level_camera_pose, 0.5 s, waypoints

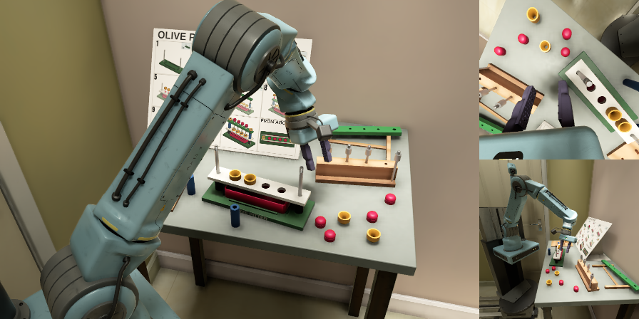R 136 607 754, 24 91 -34, -82 0 -57, 38. Base. Camera 736, -2 62 79, 100 3 0
R534652438524591466418500443038 B500500500

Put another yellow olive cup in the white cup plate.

R546669427518587454407500463038
